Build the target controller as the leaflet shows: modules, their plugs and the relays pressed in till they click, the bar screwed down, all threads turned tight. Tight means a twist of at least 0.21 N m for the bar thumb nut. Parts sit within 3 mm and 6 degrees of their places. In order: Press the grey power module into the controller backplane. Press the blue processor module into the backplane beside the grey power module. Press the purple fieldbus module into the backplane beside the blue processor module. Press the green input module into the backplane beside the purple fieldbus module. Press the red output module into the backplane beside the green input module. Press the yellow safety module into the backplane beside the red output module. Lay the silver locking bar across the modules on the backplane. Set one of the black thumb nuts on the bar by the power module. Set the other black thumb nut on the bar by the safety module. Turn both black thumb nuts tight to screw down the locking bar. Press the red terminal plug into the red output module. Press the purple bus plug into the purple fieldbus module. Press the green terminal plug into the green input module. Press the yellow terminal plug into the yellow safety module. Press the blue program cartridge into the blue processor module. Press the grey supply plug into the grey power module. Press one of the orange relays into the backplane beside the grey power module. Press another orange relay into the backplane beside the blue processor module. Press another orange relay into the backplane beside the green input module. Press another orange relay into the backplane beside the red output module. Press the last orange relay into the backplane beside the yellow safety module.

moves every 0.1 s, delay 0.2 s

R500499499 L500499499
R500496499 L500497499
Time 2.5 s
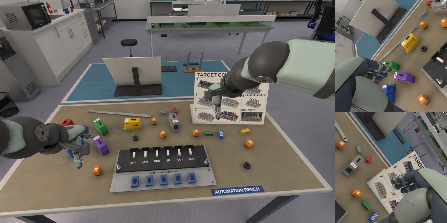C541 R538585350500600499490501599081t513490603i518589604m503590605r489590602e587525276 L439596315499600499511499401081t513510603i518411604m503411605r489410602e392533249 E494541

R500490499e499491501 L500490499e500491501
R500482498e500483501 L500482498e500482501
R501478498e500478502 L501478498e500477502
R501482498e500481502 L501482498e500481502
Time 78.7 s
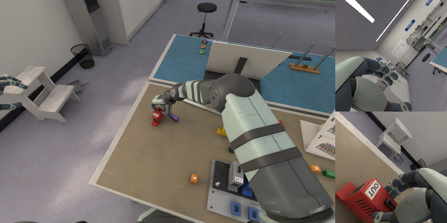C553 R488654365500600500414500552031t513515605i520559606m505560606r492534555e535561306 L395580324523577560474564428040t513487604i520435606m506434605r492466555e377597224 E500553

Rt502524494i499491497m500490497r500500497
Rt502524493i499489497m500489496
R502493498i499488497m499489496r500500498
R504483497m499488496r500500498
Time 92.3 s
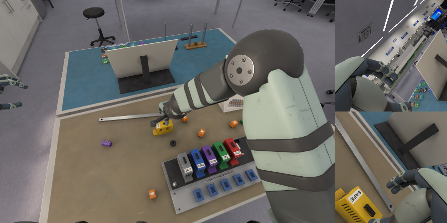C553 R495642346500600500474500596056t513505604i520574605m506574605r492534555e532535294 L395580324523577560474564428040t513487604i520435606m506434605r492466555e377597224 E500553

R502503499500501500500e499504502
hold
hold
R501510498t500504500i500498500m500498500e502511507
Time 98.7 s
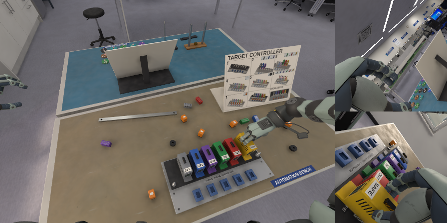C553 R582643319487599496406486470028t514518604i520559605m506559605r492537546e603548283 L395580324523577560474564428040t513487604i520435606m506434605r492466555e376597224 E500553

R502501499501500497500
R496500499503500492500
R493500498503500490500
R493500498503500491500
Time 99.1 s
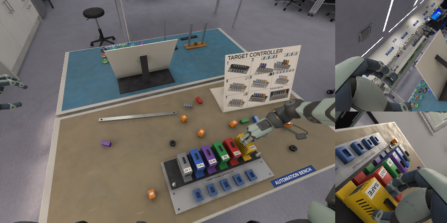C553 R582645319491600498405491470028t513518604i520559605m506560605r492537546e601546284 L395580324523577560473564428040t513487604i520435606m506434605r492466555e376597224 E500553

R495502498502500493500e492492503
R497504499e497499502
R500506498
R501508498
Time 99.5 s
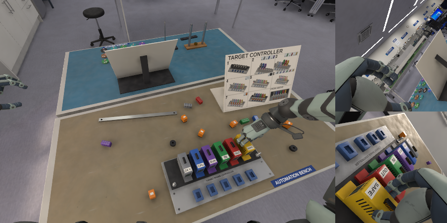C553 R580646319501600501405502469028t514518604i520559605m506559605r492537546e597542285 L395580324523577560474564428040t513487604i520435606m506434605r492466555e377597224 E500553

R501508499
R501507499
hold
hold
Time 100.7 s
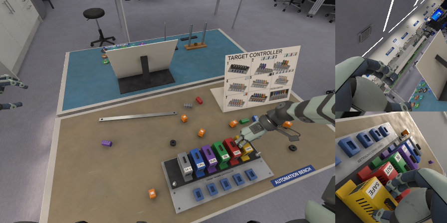C552 R581649320500600503405501469027t514518604i521558605m505557604r492536547e598545287 L395580324523577560474564428040t513487604i520435606m506434605r492466555e377597225 E500553

hold
R501506498t507550469i495474489m499476488
R501500498500500500500t506546475i496477491m499479490
R501498498t505543479i496479493m499480492
R501496498t504540481i495480493m500481492
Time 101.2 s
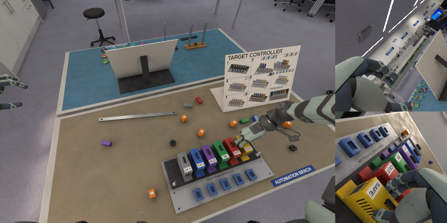C553 R580648319499600503405500469027t514518604i522558605m503558604r492536546e598544286 L395580324523577560474564428040t513487604i520435606m506434605r492466555e376597224 E500553

Rt504538483i496481494m501481492
Rt504537485m500481492
Rt503536485i498481494m500482492
Rt503535485
Rt502528491i498486496m500487495 L501500499t500501500i500499500m499499500
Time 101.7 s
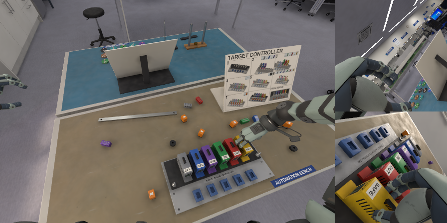C553 R580648319500600503405500469028t513518604i521559605m505558605r492536546e598544285 L395580324523577560474564428040t513487604i520435606m506434605r492466555e376597224 E500553

R500499498t500510498i499495499m499495499 L502500503
R501499498t500499500i500501500m499500500 L504503508499499500500m500499500
Rm499501500 L507518514497498501500
Ri500501500 L510534519495496502500
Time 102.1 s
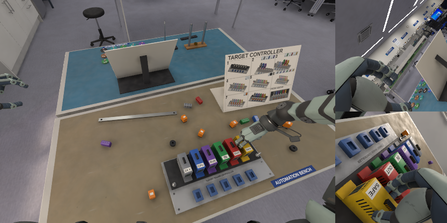C553 R580648319499600503405500469030t513516605i521559605m505559606r492536546e598544285 L395580326522577560474564427042t513488604i520434606m505433605r492466555e376596225 E500553

Rt500500499i500501500m499501500 L511543521492494503500
R500498499t500498500i500503500m500503500 L511544522490492504500
R497489501t500493499i500507499m500507499r500499503 L511544522489492504500
R492481505500501500500t500495500i500506500m501509499r500499504 L511546522489491503500
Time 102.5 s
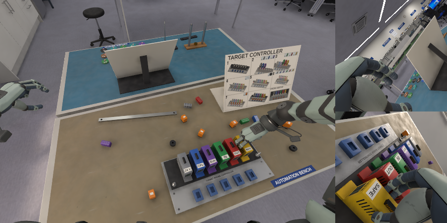C553 R580648319500600503405501469033t513515604i521562605m504561606r492536546e598544285 L399596334515584552478554419042t512488604i520434606m506433605r492466555e375593227 E500553

R484481511500505500500t500498500i499503500m501505500r500499504 L510545522489491503500
R477487516500510500500i499500500m501500500r500499505 L509544522489491502500
R473493520500514501500t500502500i499498500r500499504 L510545523489492502500
R472497521500517501500t500501500i500499500r500499504 L510545523489492502500
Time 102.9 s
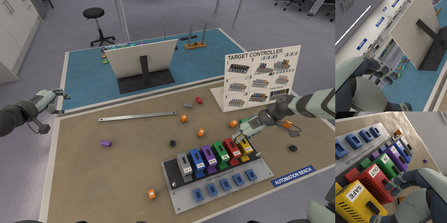C553 R574641323500600503403501475044t513511604i520567605m505568605r492535551e596540284 L403616343505592539486539409042t512488604i520434606m506433605r492466555e373581237 E500553

R472499521500519501500 L511544522488492501500
R472500521500519501500i500501500 L511543522488491500500
R471499522500519501500 L511544522489491500500
R470499521500519501500 L511543522489492500500
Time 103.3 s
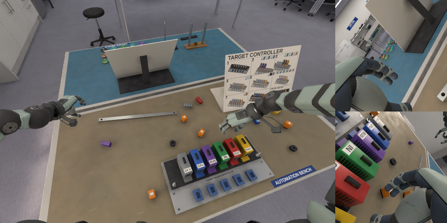C553 R562641332500600503400500501042t513512604i520566605m505566605r492534555e596541285 L407635352500597523498523403042t512488604i520434606m506433605r492466555e377564259 E500553

R470499521500520501500 L509539520490493499500
R470499521500519501500 L508533516491494499500
R471499521500519501500 L506527510494495499500
R471499520500519501500 L504519505
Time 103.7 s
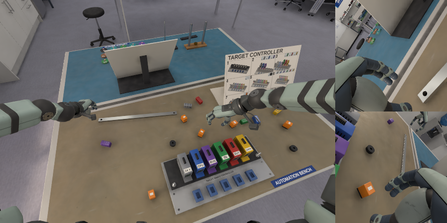C553 R550641341500600502404499528042t513512604i520567605m505566605r492534555e592542288 L410652360499600508508508401042t512488604i520434606m506433605r492466555e388562280 E500553

R471499520501519501500e487506512 L501510501
R470498521501519501500 L500503499500500500500
R470498522501519501500
R471499522500519501500 L500499499
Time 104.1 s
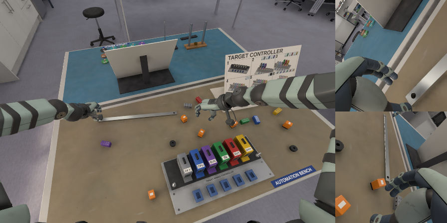C553 R537641350499600502415498553042t513512604i520567605m505566605r492534555e587544293 L411658361500600505510505401042t512488604i520434606m506433605r492466555e392565284 E500553

R471500521500519501500
R471499521501519501500
R471500520501519501500
R471502521501519501500
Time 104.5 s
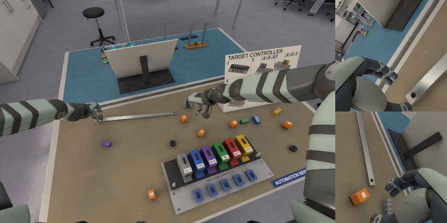C553 R525641360499600503433497574042t513512604i520567605m505566605r492534555e576545299 L411658361499600505510505401042t512488604i520434606m506433605r492466555e392565284 E500553

R473507520501519501500
R475513518501519501500
R481520514500519501500
R487524509500519500500
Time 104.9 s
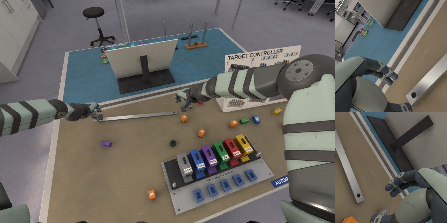C553 R514644368499600504456496590042t513512604i520567605m505566605r492534555e562550304 L411658361499600505510505401042t512488604i520434606m506433605r492466555e392565284 E500553

R495523504501519500500
R499522501501518501500
R501518499501514501500
R501514498501508500500
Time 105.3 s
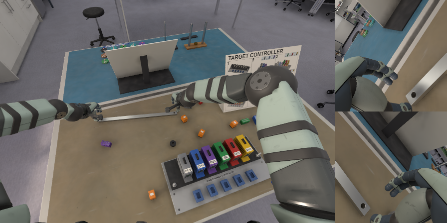C553 R510654371499600505482495598042t513512604i520567605m505566605r492534555e552559307 L411658361500600505510505401042t512488604i520434606m506433605r492466555e392564284 E500553

R501507499501504500500
hold
R501499499
hold
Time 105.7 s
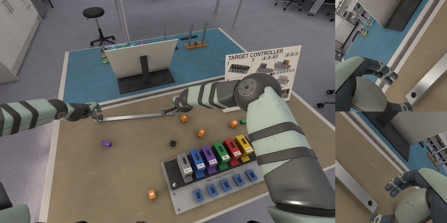C553 R510658371499600505490495599042t513512604i520567605m505566605r492534555e550562308 L411658361499600505510505401042t512488604i520434606m506433605r492466555e392564284 E500553

hold
hold
L501498499
R502499499
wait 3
R499506500t500503500i500497500m500497500 L503506498t500496500i500504500m500504500
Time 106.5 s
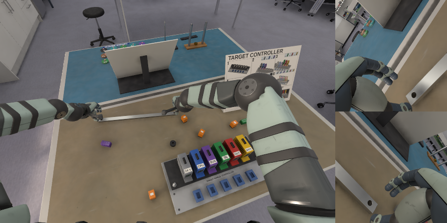C553 R510658371499600505489495599042t513512604i520567605m505566605r492534555e550562308 L411658361499600505510505401042t512488604i520434606m506433605r492466555e392564284 E500553

R496513500500499500500t500505500i500495500m500495500 L505513497500499500500t500495500i500505500m500505500
R495518500 L505518497t500499500i500501500m500501500
R497518500i500499500m500499500 L504518498500499500500t500494499i499503499m500503499r500500499
R499515499500499500500t500509499i500496499m500497499r500500499 L503515498t500499500i500503500m500502500r500501500
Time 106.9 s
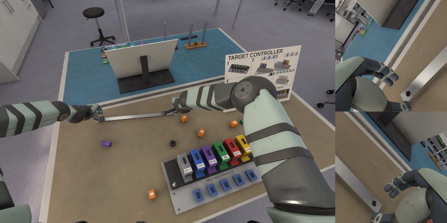C553 R508662372499600505489495599034t513516604i520563605m505562605r492534555e548566308 L413663361500600505511505401035t513485604i520438606m506437605r492466555e393567286 E500553

R500511499t500501500i500497500m500497500r500500501 L502511498t500496500i500505500m500505500r500500501
R501506499500500500500t500503500i500496500m500496500 Lt500497500i500504500m500505500r500500501
Rt500502501i500497501m500496501r500500501 L501502498i500506500m500505500
Ri500496501m500496501 Lt500497500i500505500m500505500
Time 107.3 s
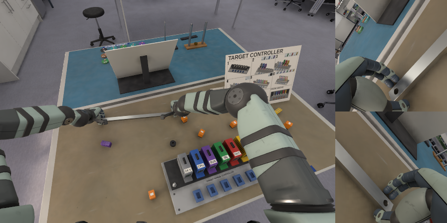C553 R508667372499600505488495599026t513520604i520559605m505559605r492534556e547570309 L413667361499600505512505401027t513481604i520442605m506441605r492466556e394570288 E500553

Rt500502500i500495500m500495500 Li500505500m500505500
Rt500504500i500494500m500494500 L500502500t500497501i499500500m500505500
Rt500505500i500493500m500494500 Lt500496500i500499500m500505500
Ri500494500m500494500 Lt500495500m500505500
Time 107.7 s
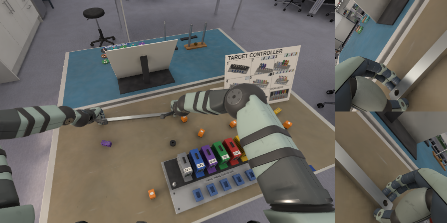C553 R508667373499600505488495599019t513521605i520553606m505553606r492534556e547570309 L413667361500600505512505401022t512481605i520446606m506447605r492466556e395570289 E500553

Rt500501500m500499500 Lt500493500m500506500
R501504499t500509498i499496498m500496498r500500499 Lt501495499i500502499m500502499
Rt501517495i499493497m500493496r500500497 Lt501488497i499506498m499504497r500500498
R501502498t502523492i498491496m500491495 L500501499t502480494i499509498m499507496
R503491498t502521493 L502490498t502479493i499509497m499510495r500500497e496497496
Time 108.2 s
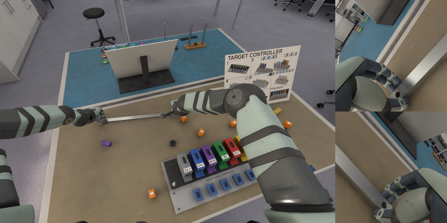C553 R508667373499600505488495599016t513521605i520550606m505551606r492534555e546570309 L413667361500600505512505401019t512479605i520446605m506450606r492466556e395570289 E500553

R505478497t502521493i498490496m499491496r500500498 L505477496m499511495e493488491
R513466491i499489496m499490496r500500498e519471498 L513465490r500500498e493482489
R521462481r500500498 L521462483t502481494r500500498
R528464475500501500500 L528463480500501500500m500512495r500500498
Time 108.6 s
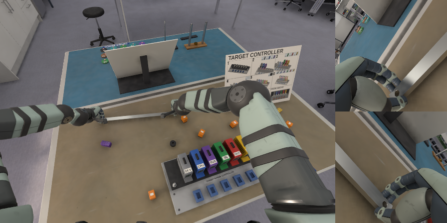C553 R509662371500600505488495599015t513523604i519550605m506551605r492534552e551563307 L415662359500600504512504401015t512477604i520449604m505449605r492466553e392565283 E500553

R531467473500502501500r500500498 L531467480500502500500
R531470472499503501500 L532470481500503500500r500500498
R530471472499503500500 L531471481499503500500
R527474474500503500500r500501498 L528473483
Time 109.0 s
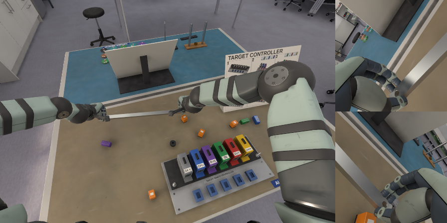C553 R520647362499600505490495599015t513523604i521550605m506550605r492534550e564548303 L425648352500600505510505401015t512477604i520449604m505450606r492466551e391557281 E500553

R523478478500502500500 L525477485500502500500r500499498
R518483483 L520482488
R514486487 L516486491
R507492493r500501499 L509492494
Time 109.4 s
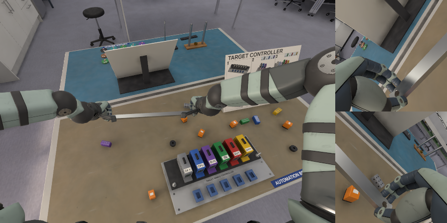C553 R531637352500600505493495600015t513523604i521550605m506550605r492535548e573539296 L435637346499600505506505400015t512477604i520449604m505450606r492466549e394550281 E500553

L504497497r500499499
R499500500500500500500
hold
hold
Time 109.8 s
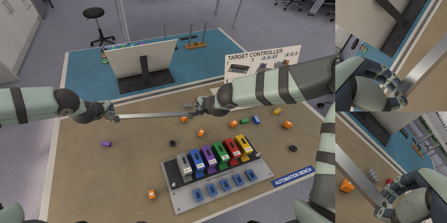C553 R534635350500600505494495600015t513523604i521550605m506550605r492536547e576537294 L438635344499600505506505400015t512477604i520449604m505450606r492465547e395549281 E500553

R499499499 B497495503
B492486509
B486476516
L505497497 B480466521
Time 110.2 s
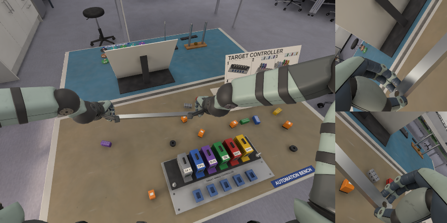C553 R535635349500600505494495600015t513523604i521550605m506550605r492536547e577537293 L439635343500600505506505400015t512477604i520449604m505449606r492464547e396548280 E500553

B475458526
B471450531
B469445534
Rt503521493r500501500 B467441536
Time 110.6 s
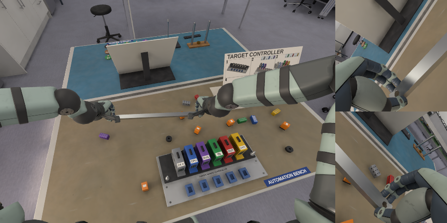C553 R535635349500600505494495600015t513523604i521550605m506550605r492536547e578537293 L439635343499600505506505400015t512477604i520449604m505449606r492464547e398548278 E500553

B466440537
B467440537
B467441537
B469445534
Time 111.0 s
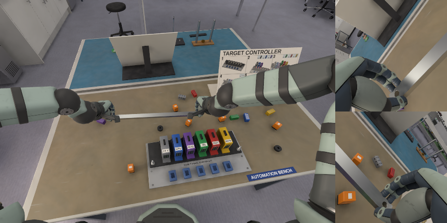C553 R534635350500600505494495600015t513523604i521550605m506550605r492536547e578537294 L438635344499600505506505400015t512477604i520449604m505450606r492464547e397549278 E500553

B472452531
B476459526
B481466521
B486476515
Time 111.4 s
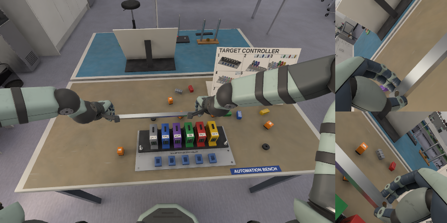C553 R534635350500600505494495600015t513523604i521550605m506550605r492536547e576537295 L438635344499600505506505400015t512477604i520449604m505450606r492464547e395549280 E500553

B492486509
hold
hold
hold
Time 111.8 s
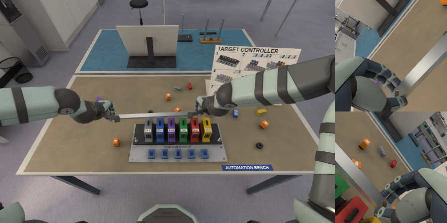C553 R533635350500600505494495600015t513523604i521550605m506550605r492536547e574537295 L438635344499600505506505400015t512477604i520449604m505450606r492464547e394549282 E500553

hold
hold
hold
hold
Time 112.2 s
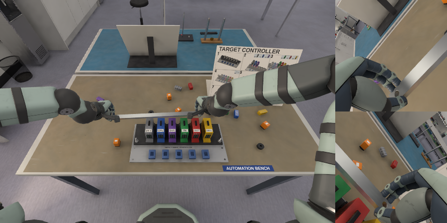C553 R534635350500600505494495600015t513523604i521550605m506550605r492536547e576537294 L439635344499600505506505400015t512477604i520449604m505450606r492464547e395549281 E500553

hold
hold
R510499491 L510499492
R522499481500501500500 L522499484500501500500
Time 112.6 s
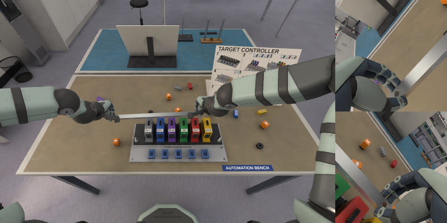C553 R534635350500600505494495600015t513523604i521550605m506550605r492536547e575537294 L438635344499600505506505400015t512477604i520449604m505449606r492464547e395549281 E500553

R534499471500502500500 L535498477
R540501466500502500500t504521493 L541500473500502500500
R543507463500503500500 L544506472500503500500
R540514464500503501500 L541513475500503500500
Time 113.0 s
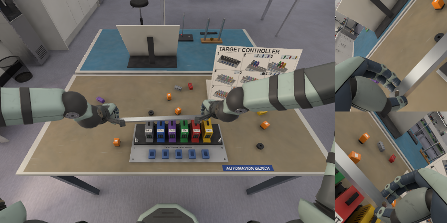C553 R546635340500600505496495600015t514523604i521550605m506550605r492536547e587535288 L450635336500600505504505400015t512477604i520449604m505449606r492464547e403545287 E500553

R529524472500503500500 L530524483500503500500
R517531482500503500500e520527501 L519531490500502500500e523523523
R506531490e510526508 L508532496
R500524496e502521510 L502525499500501500500
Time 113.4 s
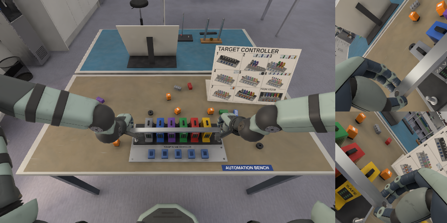C553 R557642330500600505499495600015t514523604i521550605m506550605r492536547e599542282 L461642329499600505500505400015t512477604i520449604m505449606r492464547e416548298 E500553

R498513498e498512508 L499513499
R498504499500500500500e499505504 L499503499
hold
L500499499
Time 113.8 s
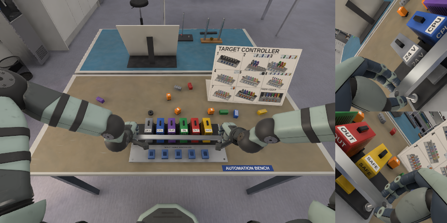C553 R559651327500600505501495600015t514523604i521550605m506550605r492536547e601548284 L463651328499600505499505400015t512477604i520449604m505449606r492464547e418553300 E500553

R499500501 L500500500
R499502505 L500503502t504481494i498508498m499512494r500499500
R500504508 L501505503
R499504506 L501505502
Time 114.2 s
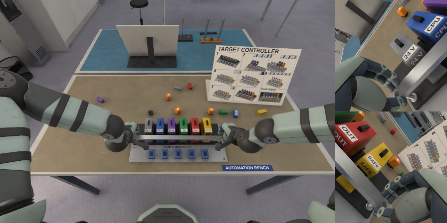C553 R559651328500600505501495600015t514523604i521550605m506550605r492536547e601548284 L463651328499600505499505400015t512477604i520449604m505449606r492464547e418554301 E500553

R499504503 L500503501
R499503501 L499502500
R499504500 L499503500
R499504499 L499504499
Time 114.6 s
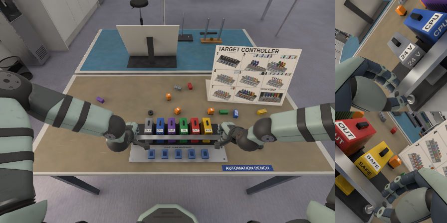C553 R560653330500600505501495600015t514523604i521550605m506550605r492536547e601550285 L464653329499600505499505400015t512477604i519449605m504450605r492463547e419556301 E500553

R499505499 L500505499
L500503499
hold
hold
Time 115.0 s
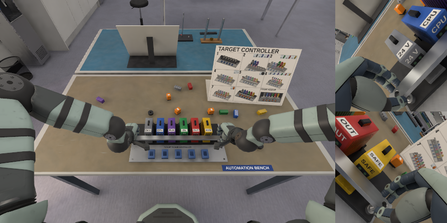C553 R560655330500600505501495600015t514523604i521550605m506550605r492536547e600551286 L464655329499600505499505400015t512477604i519449605m504450605r492463547e419557302 E500553

R499503499 L499503499
R499508499 L499508499
R499510499 L499510499t502481494
R499508499 L500508499
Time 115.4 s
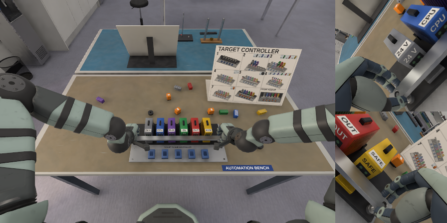C553 R560656330500600505500495600015t514523604i521550605m506550605r492536547e600553287 L463656329499600505499505400015t512477604i519449605m504450605r492463547e419558302 E500553

R500506499 L500506499
R500504499 L500504499
L500502499
hold
